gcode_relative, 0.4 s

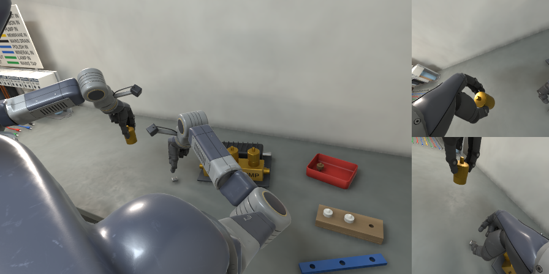R 509 198 72, -21 20 -96, 69 72 0, 19, tips 15 23 124, 15 71 125, 7 43 74, -10 40 66, -21 39 60. L 490 350 178, 0 -1 -100, -82 -57 0, 30, tips 16 -25 124, 24 -70 125, 6 -71 125, -10 -43 56, -22 -41 51. Base. Camera -1 -334 594, 69 51 -51, 54 -84 -11

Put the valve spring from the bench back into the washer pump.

T1 G91 G1 X2.0 Y-0.6 Z-28.9 A0.0 B0.0 C0.0 S11.6
T1 M100 (thumb) 0.0 4.8 -1.2
T1 M100 (index) 0.1 -4.1 -0.5
T2 G91 G1 X0.0 Y0.0 Z0.0 A0.0 B0.0 C0.0 S15.6
